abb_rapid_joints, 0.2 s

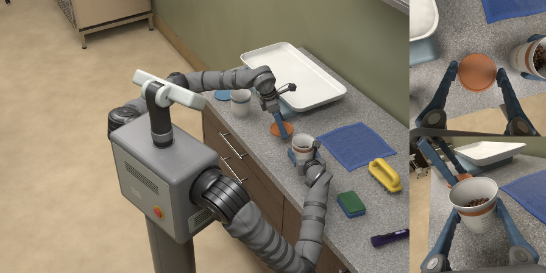R joints 19 31 -22 112 -131 55 -38, 590 -87 42, 59 74 -33, 78 -62 0, 78. L joints 78 26 -73 87 -137 98 -12, 636 54 62, 25 -22 -94, -65 -76 1, 94. Camera -689 -1023 1418, 50 59 -63, 73 -68 -5
T_ROB_R: MoveAbsJ [18.5,31.4,-22.0,112.0,-130.9,54.9,-38.4], vmax, fine, tool0;
T_ROB_R: g_MoveTo 78.5;
T_ROB_L: MoveAbsJ [77.7,25.7,-73.2,87.1,-137.5,98.4,-11.8], vmax, fine, tool0;
T_ROB_L: g_MoveTo 94.2;

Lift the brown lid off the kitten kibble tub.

T_ROB_R: MoveAbsJ [18.5,31.5,-22.3,111.7,-131.1,55.1,-38.4], vmax, fine, tool0;
T_ROB_R: g_MoveTo 62.2;
T_ROB_L: MoveAbsJ [74.4,25.8,-73.8,86.9,-138.9,95.1,-10.7], vmax, fine, tool0;
T_ROB_L: g_MoveTo 77.6;
